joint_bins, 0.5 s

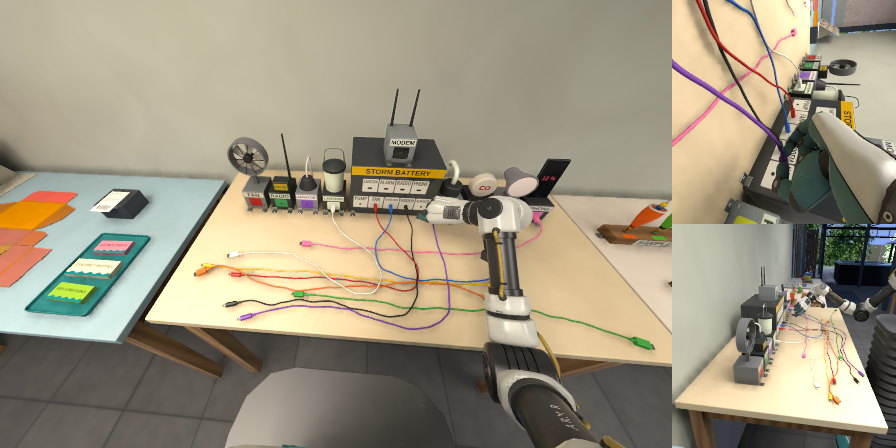R joints 30 22 97 59 -77 -96, 613 -250 79, 73 0 -68, 0 100 0, 2, tips 17 34 106, 18 58 108, 6 45 62, -10 43 55, -22 42 50. Torso joints 333. Base. Camera 96 3 582, 67 6 -74, 8 -100 -1

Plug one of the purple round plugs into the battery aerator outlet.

136 117 103 122 133 111 1 128 127 129 128 128 128 129 128 129 128 128 128 128 128 128 128 128 128 128
